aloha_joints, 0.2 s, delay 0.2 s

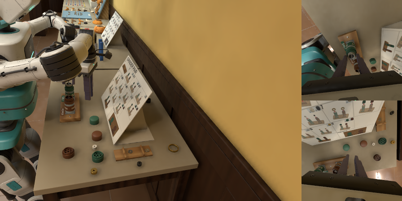R joints 116 35 -100 116 -69 86 98, 371 -115 177, 0 0 -100, -34 -94 0, 22. L joints 100 65 -94 139 -73 68 -29, 282 127 125, -7 -40 -91, 98 -18 0, 37. Torso joints 362. Base. Camera 326 -1001 693, 31 80 -51, 95 -29 11
[1.738, 1.135, -1.645, 2.425, -1.269, 1.192, -0.502, 0.29, 2.026, 0.617, -1.744, 2.020, -1.197, 1.500, 1.707, 0.17, 0.362, 0.000, 0.000, 0.000]

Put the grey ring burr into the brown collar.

[1.755, 1.134, -1.625, 2.421, -1.239, 1.210, -0.499, 0.32, 2.026, 0.617, -1.744, 2.021, -1.197, 1.500, 1.707, 0.17, 0.362, 0.000, 0.000, 0.000]
